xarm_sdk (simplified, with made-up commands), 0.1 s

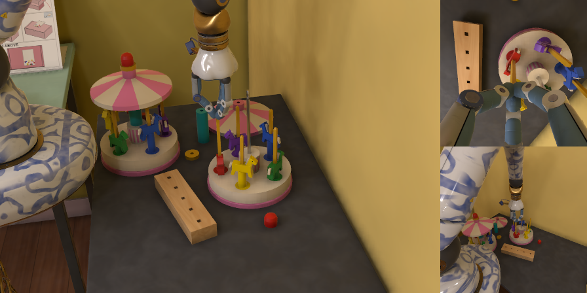R 488 53 188, 0 0 -100, 99 -11 0, 0, tips 0 -6 146, 5 2 146, -5 3 146. Base. Camera 339 -945 759, 12 83 -55, 98 -18 -4
arm.set_servo_cartesian([487.5, 53.0, 188.4, 179.8, -0.2, 83.5])
arm.set_gripper_position(0)
arm.move_thumb(0.0, -5.6, 146.3)
arm.move_index(5.1, 2.5, 146.4)
arm.move_middle(-5.2, 2.7, 146.3)
base.move(0.0, 0.0, 0.0)

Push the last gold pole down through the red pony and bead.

arm.set_servo_cartesian([487.5, 51.9, 172.4, 180.2, -0.2, 83.4])
arm.move_thumb(0.0, -0.1, 143.6)
arm.move_index(-2.9, -0.5, 142.4)
arm.move_middle(1.8, -1.2, 142.3)
base.move(-0.1, 0.0, 0.0)
